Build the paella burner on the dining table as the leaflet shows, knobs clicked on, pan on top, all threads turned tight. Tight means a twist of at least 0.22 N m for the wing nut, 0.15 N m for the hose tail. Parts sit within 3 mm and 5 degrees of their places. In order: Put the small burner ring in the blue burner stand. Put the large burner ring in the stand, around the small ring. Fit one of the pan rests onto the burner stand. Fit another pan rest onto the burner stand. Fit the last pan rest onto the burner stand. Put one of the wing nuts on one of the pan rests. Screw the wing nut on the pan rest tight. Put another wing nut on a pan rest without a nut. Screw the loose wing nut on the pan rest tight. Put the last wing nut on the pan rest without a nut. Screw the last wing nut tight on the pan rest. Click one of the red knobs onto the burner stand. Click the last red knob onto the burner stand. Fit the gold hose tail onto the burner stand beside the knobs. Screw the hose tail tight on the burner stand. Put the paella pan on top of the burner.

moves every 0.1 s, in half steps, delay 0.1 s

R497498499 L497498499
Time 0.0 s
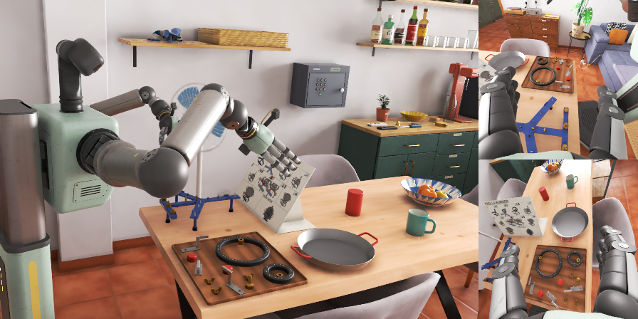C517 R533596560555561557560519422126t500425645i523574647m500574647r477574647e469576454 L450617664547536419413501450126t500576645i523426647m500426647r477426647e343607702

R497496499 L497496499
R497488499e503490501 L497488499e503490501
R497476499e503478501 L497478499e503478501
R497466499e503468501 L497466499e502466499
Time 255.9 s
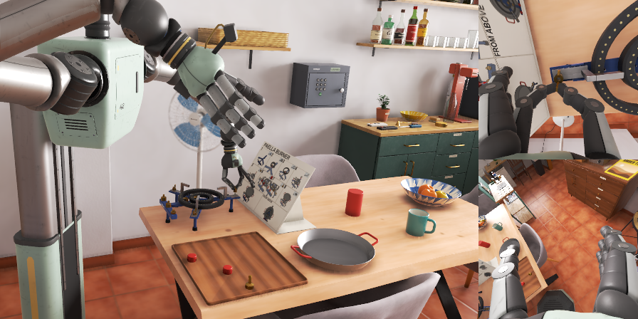C517 R511542438579561502488519403126t500425645i523574647m500574647r477574647e392524406 L505674699515598486403512480000t500506644i523422645m500493646r477413641e439554692

L498504501
L497504499
L497504499
L497504499
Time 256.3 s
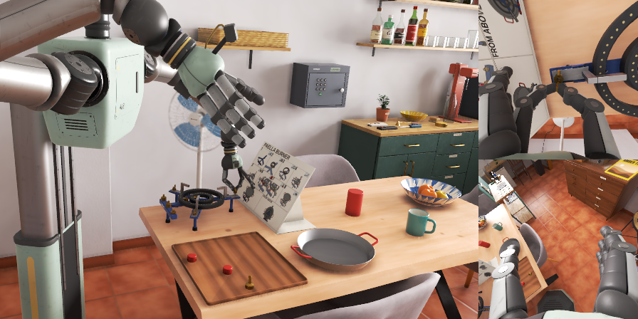C517 R511542438579561502488519403126t500425645i523574647m500574647r477574647e392524406 L505675699515598486403512480000t500506644i523422645m500493646r477413641e439555691

L498504501
L497504499
L497504499
L497504499
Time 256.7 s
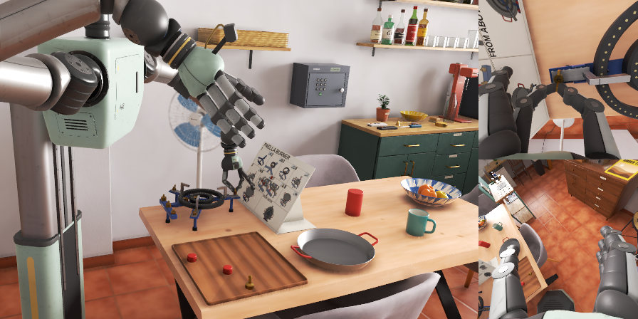C517 R511542438579561502488519403126t500425645i523574647m500574647r477574647e392524406 L505677699515598486403512480000t500506644i523422645m500493646r477413641e440556691

L497504499
L497498499
hold
hold
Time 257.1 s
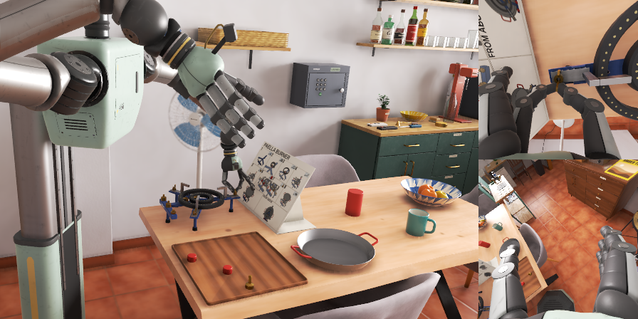C517 R511542438579561502488519403126t500425645i523574647m500574647r477574647e392524406 L505677699515598486403512480000t500506644i523422645m500493646r477413641e440556691

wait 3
Lt500475485m500542468
L497496499t500491496m500517492
Lt500501500m500501500
Lm500500499
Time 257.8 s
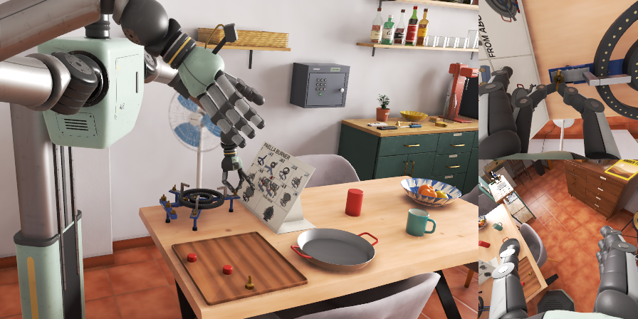C517 R511542438579561502488519403126t500425645i523574647m500574647r477574647e392524406 L505677699515598486403512480000t500508644i523422645m500491647r477413641e440556691

Lt500500499m500500499
Lt500500499m500500499
Lt500502499m500499499
Lt500508500i500492496m500495500r500495497
Lt500509501i500484491m500494500r500492494
Lt500507501i500483490r500489492
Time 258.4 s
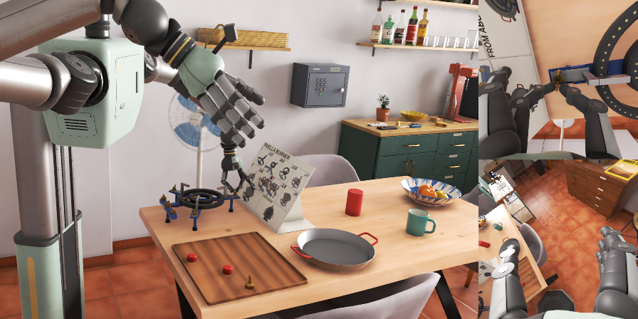C517 R511542438579561502488519403126t500425645i523574647m500574647r477574647e392524406 L505677699515598486403512480007t500512644i523418643m500487646r477411640e440556691

Li500485490m500498500r500490492
Li500490492r500492493
L498494501i500493495
L498478501501502502500r500496496
